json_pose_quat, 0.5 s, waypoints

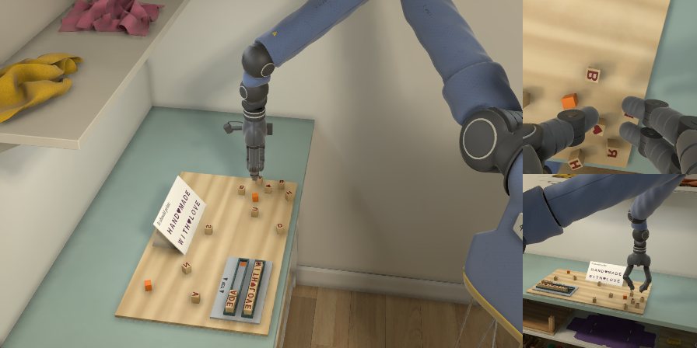R 369 -817 881, -2 -2 -100, -45 -89 3, 22, tips 0 -23 176, 15 22 178, -15 21 178. Base. Camera 1017 576 1920, -36 -74 -57, -90 43 1
{"arm": {"position": [0.369, -0.817, 0.881], "rotation": [0.014, 0.972, -0.233, -0.009], "gripper": 0.022, "thumb": [0.000, -0.023, 0.176], "index": [0.015, 0.022, 0.178], "middle": [-0.015, 0.021, 0.178]}, "base": [0.000, 0.000, 0.000]}

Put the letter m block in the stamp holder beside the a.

{"arm": {"position": [0.353, -0.843, 0.862], "rotation": [0.016, 0.981, -0.193, -0.008], "index": [0.015, 0.021, 0.178]}, "base": [0.000, 0.000, -0.001]}
